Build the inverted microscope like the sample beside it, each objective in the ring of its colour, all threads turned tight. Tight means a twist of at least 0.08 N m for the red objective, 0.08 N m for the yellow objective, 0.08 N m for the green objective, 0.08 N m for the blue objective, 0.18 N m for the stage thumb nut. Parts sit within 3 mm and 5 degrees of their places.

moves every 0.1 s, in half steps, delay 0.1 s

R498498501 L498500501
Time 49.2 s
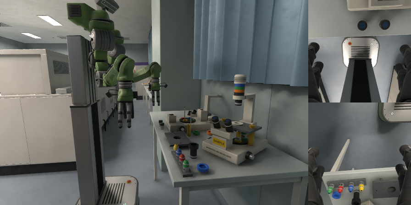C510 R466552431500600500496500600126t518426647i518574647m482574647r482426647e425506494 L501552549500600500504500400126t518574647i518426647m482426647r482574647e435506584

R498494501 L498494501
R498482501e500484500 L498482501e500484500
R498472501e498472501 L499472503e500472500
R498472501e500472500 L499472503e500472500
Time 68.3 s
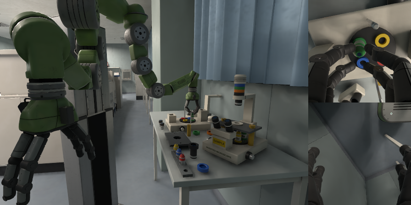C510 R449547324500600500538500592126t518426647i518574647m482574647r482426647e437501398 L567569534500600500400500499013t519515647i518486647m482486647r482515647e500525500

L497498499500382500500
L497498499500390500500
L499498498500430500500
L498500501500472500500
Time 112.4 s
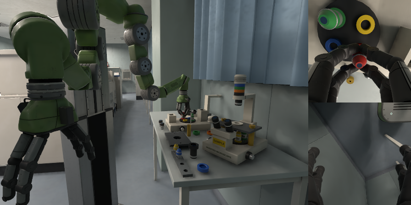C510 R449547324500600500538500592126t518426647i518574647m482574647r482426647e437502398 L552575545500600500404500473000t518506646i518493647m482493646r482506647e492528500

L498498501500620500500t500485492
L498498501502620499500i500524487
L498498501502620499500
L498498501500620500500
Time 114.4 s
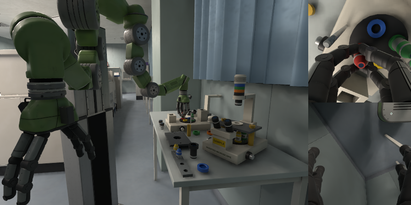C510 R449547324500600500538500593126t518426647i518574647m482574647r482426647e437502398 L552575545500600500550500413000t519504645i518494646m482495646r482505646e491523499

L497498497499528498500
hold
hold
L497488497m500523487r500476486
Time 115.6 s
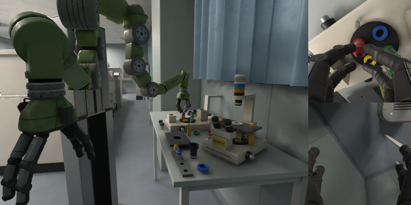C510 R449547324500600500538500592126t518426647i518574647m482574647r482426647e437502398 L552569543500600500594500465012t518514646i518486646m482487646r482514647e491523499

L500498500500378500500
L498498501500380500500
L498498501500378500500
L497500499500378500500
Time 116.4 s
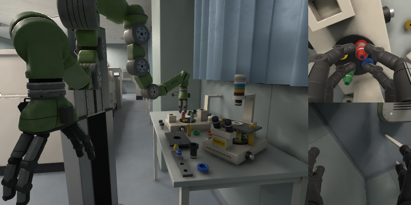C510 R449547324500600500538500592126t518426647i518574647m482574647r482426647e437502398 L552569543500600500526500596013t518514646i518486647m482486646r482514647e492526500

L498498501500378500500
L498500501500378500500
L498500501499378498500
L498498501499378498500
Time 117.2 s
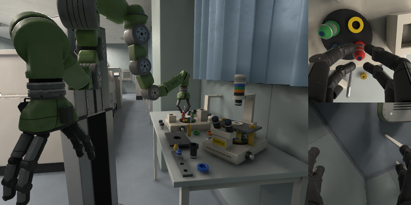C510 R449547324500600500538500592126t518426647i518574647m482574647r482426647e437502398 L552569544500600500400500495013t518514646i518486647m482486646r482514647e493528500

L498498501500386500500
L498498501500428500500
L497500499500472500500
hold
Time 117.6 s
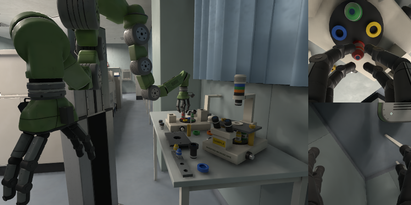C510 R449547324500600500538500592126t518426647i518574647m482574647r482426647e437502398 L552569544500600500430500429013t518514646i518486647m482486646r482514647e493528500

hold
L498508501t500498500i500503500m500503500r500496500
L498520501t500496500i500505500m500505500r500494500
L499526504t500496500i500505500
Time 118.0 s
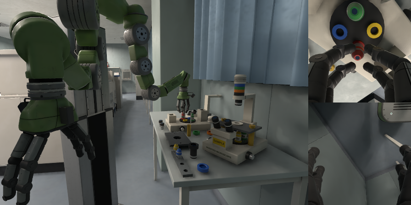C510 R449547324500600500538500592126t518426647i518574647m482574647r482426647e437502398 L552570544500600500432500427012t518514646i518486647m482486646r482514647e493528500

L498526507499502498500t500496500i500505500m500505500r500494500
L498518507499512498500t500496500i500505500m500501500r500494500
L497510503500528500500t500496500i500505500m500499500
L497502503502564499500t500496500
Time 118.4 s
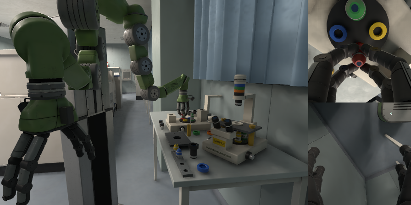C510 R449547324500600500538500592126t518426647i518574647m482574647r482426647e437502398 L552575544500600499429500429001t518509646i518492647m482492646r482507647e492529500

L499500503500598500500t500497499i500507497m500506498r500493497
L499500503500616500500t500491496i500517492m500517493r500484492
L498500501500620500500t500485492i500526486m500525488r500476486
L496500501500620500500t500485491i500526485m500525486r500475485
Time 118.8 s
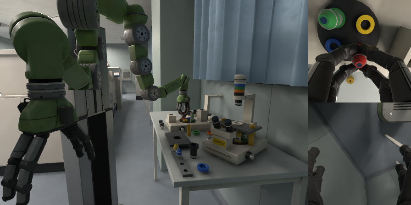C510 R449547324500600500538500592126t518426647i518574647m482574647r482426647e437502398 L552575545500600500404500473000t519506646i518493647m482492646r482505647e492529500

L496498501500620500500
L498498501500620500500
L498498501502620499500
L498498501502620499500
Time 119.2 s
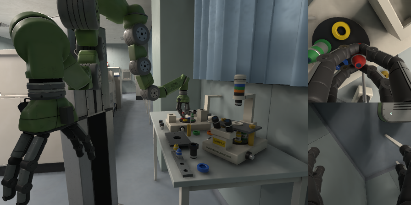C510 R449547324500600500538500592126t518426647i518574647m482574647r482426647e437502398 L552575545500600499424500565000t519504645i518494647m482494646r482504647e492528500

L497498499500620500500
L497498499500620500500
L497500499500620500500
L497498499500620500500e500504500
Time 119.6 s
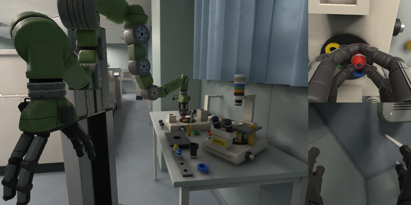C510 R449547324500600500538500592126t518426647i518574647m482574647r482426647e437502398 L553575545500600500501500600000t519505645i518494647m482494646r482504647e492528500

L497498499500620500500m500524487
L496498499500620500500
L496498499500620500500
L498498501500620500500t499487494i500523488m500522489r500477487
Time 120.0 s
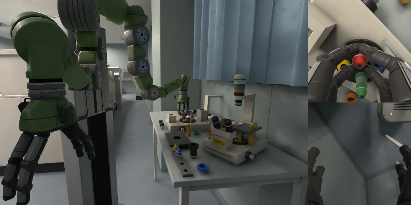C510 R449547324500600500538500593126t518426647i518574647m482574647r482426647e437502398 L552575544500600500577500564000t519504645i518495647m482494646r482504647e492528500

L498500501500620500500t499486493i500525486m500524487r500475485
L496500501499620498500
L496498501499618498500t500485492
L496498499500620500500
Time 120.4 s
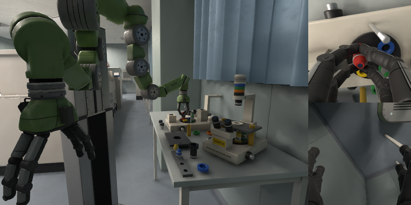C510 R449547324500600500538500593126t518426647i518574647m482574647r482426647e437502398 L552575544500600500600500493000t518505646i518495647m482494646r482504647e491527500

L497498499500620500500
L497500499500620500500
L497500499500612500500
L497498499500572500500
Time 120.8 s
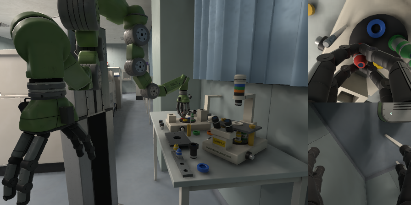C510 R449547324500600500538500593126t518426647i518574647m482574647r482426647e437502398 L552575545500600500550500414000t519505645i518495647m482494646r482504647e491525499

hold
hold
hold
L496488495t499487493i500522487m500521488r500478487
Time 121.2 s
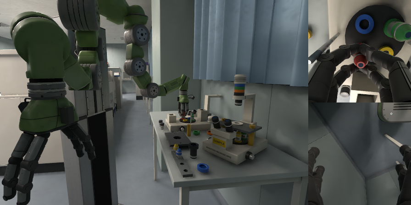C510 R449547324500600500538500592126t518426647i518574647m482574647r482426647e437502398 L552575545500600500520500402000t519505645i518495647m482494646r482504647e491524499

L497478492499492498500t499496497i500510493m500510494r500490493
L497472492499450498500t500506500i500496498m500496499r500505498
L496472495500404500500t500509501i500491500m500492501r500510500
L497478497500382500500m500492501
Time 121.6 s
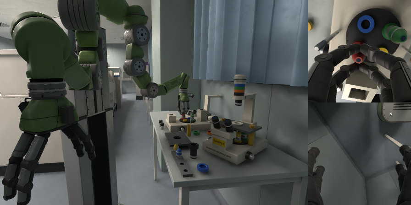C510 R449547324500600500538500592126t518426647i518574647m482574647r482426647e437502398 L553572544500600500534500406000t518507645i518494645m482494645r482506646e491524499

L499486498500378500500
L500492500500378500500
L500496500500378500500
L498500501500380500500
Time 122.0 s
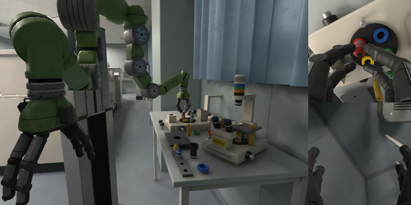C510 R449547324500600500538500592126t518426647i518574647m482574647r482426647e437502398 L552569543500600500594500465012t519514646i518486646m482486646r482514646e492525500

L498500501500378500500
L498498501498378501500
L500498500498378501500
L497498499500378500500
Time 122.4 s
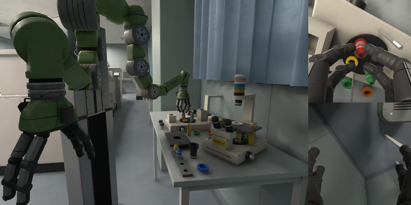C510 R449547324500600500538500592126t518426647i518574647m482574647r482426647e437502398 L552569544500600500586500551012t519514647i518486646m482486646r482514647e492526500

L497500499500378500500
L498500501500378500500
L500498500500378500500
L497498499500378500500
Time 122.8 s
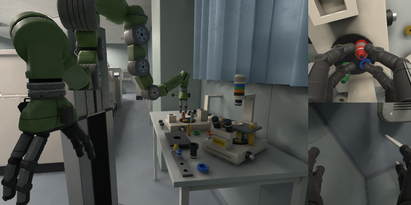C510 R449547324500600500538500592126t518426647i518574647m482574647r482426647e437502398 L552569544500600500504500600012t519514647i518486646m482486646r482514647e492528500

L498498501500378500500
L498500501500378500500
L500500500500378500500
L500500500500378500500
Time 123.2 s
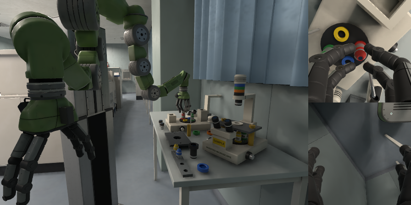C510 R449547324500600500538500592126t518426647i518574647m482574647r482426647e437502398 L552569544500600500425500566012t519514647i518486646m482486646r482514647e493528500

L497498499500378500500
L497498499500378500500
L497498499499378498500
L498498501499378498500
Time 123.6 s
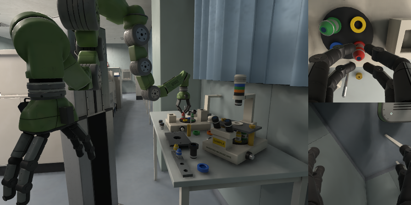C510 R449547324500600500538500592126t518426647i518574647m482574647r482426647e437502398 L552569543500600500401500484012t519514647i518486646m482486646r482514647e493529500

L498500501500386500500
L498500501500428500500
L498498501500472500500
hold
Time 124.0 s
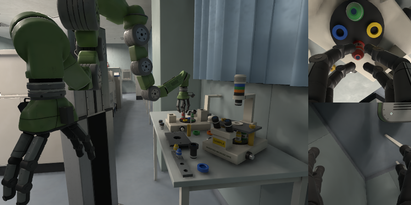C510 R449547324500600500538500592126t518426647i518574647m482574647r482426647e437502398 L552569544500600500431500427012t519514647i518486646m482486646r482514647e493529500

hold
L497510499t500497500i500502500m500502500r500497500
L497522499t500495500i500505500m500505500r500495500
L499528503t500495500
